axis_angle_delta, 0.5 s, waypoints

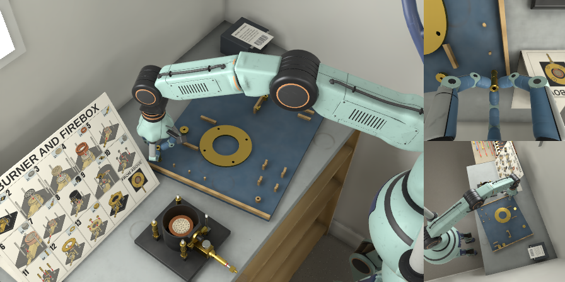R 627 276 55, 1 0 -100, 50 87 0, 16, tips 0 -15 133, 14 8 133, -14 8 133. Base. Camera -48 901 1229, 39 -49 -78, -79 -61 0

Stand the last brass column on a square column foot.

position: 0.0 0.0 0.0; rotation: 0.40 0.83 -0.38 0.6; gripper: 0.0; thumb: 0.0 0.4 -0.2; index: -0.7 -0.4 -0.3; middle: 0.7 -0.4 -0.3
base: -0.1 0.0 0.0
